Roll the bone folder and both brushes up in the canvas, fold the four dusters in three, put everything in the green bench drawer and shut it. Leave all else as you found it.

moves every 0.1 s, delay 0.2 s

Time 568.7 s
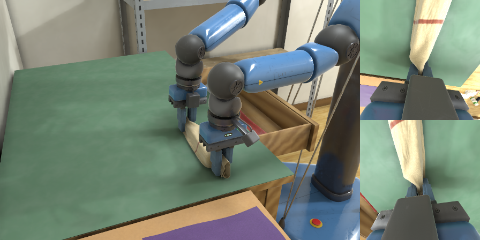C530 R502626455495600498406495466018e554543514 L521627407500600500594500535014e591563443

R501501501500500500490 L500500499500500500494
R501500501500500500491
R501500500500500500491
R500500500 L500500500
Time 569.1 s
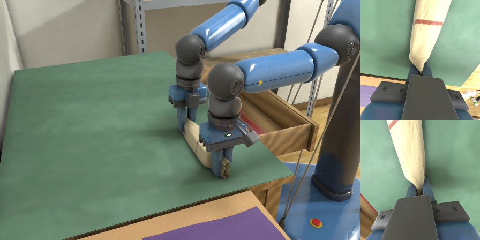C530 R502627456495600498406494466018e555543514 L521627406500600501594499534013e591563443

hold
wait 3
R501496500 L500496500499500501500
R501492500 L501493501
R502491500 L501491502
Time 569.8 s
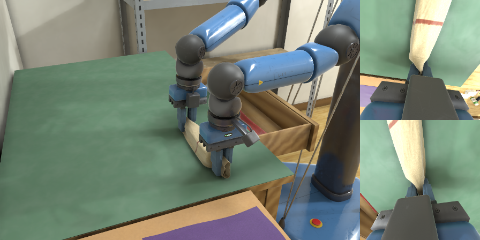C530 R502626456495600498406494466018e555544514 L521627406500600500594500534013e591563443

R502491500500499499500 L501490502500500501500
R502491500 L500490501
R502490500 L500490501
R502490500 L500490501499499501500
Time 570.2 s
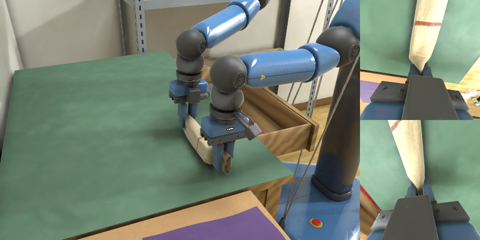C530 R503623455495600498406495466018e556546516 L521623407499600500594501534013e593564444

R502491500 L501491502
hold
R501498500
R500499500
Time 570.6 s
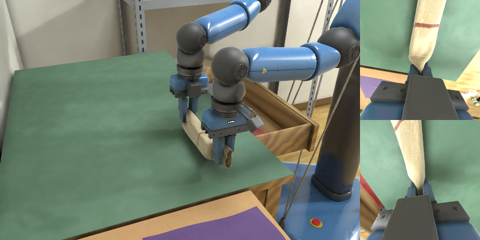C530 R503619455496600498406495466018e557548517 L522619407498600499594502535013e594565445

hold
R500500500500499500493 L500499500
R500499500500499500493
R500499500500500500493
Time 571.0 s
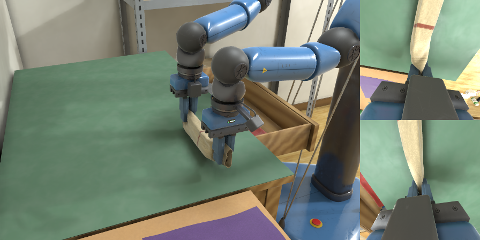C530 R503619455496600498406495465013e557548517 L522619407498600499594502535013e594565445

hold
hold
hold
hold
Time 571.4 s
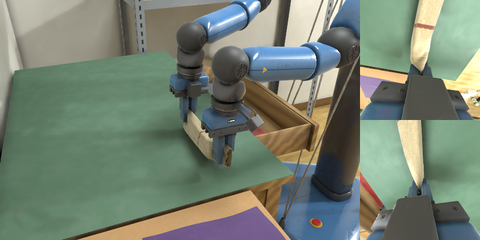C530 R503619455496600498406495465013e557547517 L522619407498600499594502535013e594565445

hold
hold
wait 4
R508498508500500501500 L507498508500501500500
R516496516500501501500 L514496515
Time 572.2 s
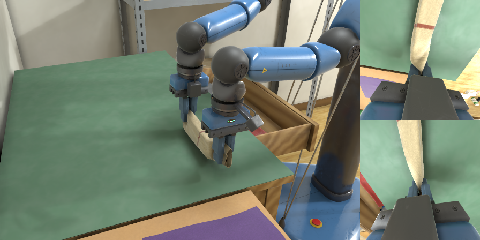C530 R503619455496600498406495465013e557547517 L522619407498600499594502535013e594565445

R520496520 L517495518500501501500
R520495520500501501500 L517494518
R519496519 L516495518
R518497519500501500500 L515497518500501500500
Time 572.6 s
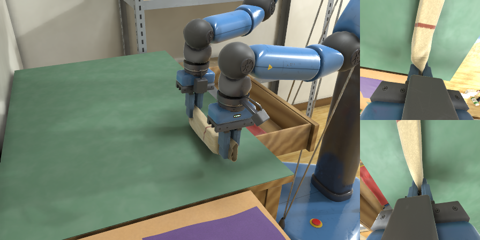C530 R508618461495600498406494466013e563557523 L526618412497600499594503534013e599569449

R517499519500501500500 L515499519
R517500519 L516500519
R517500520 L516499520501500501500
R517500521 L516499521
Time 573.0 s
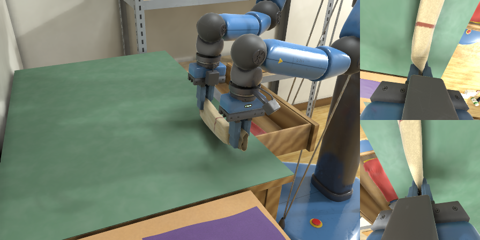C530 R516616469493600498406493468013e571566532 L533617420497600498595503532013e607573454

R517500521500500501500 L516500521
R516500521 L516500521500500500500
R516500521 L516500521
R515500521 L516500521
